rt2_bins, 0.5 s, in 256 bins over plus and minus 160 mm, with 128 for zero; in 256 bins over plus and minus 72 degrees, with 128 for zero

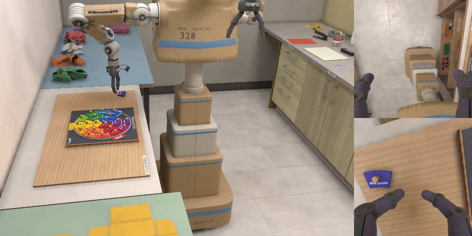R -76 -420 77, 2 5 -100, 95 -31 0, 27, tips 0 -22 146, 0 22 146. L 394 109 508, 0 0 -100, 0 -100 0, 126, tips 0 75 146, 0 -74 147. Base. Camera 1718 -435 897, -85 17 -49, 18 98 3

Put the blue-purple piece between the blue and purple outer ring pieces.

0 78 154 116 125 130 128 199 128 128 128 128 128 128 128 128 128 128 128 128 0 128 128 128 128 128 128 128 128 128
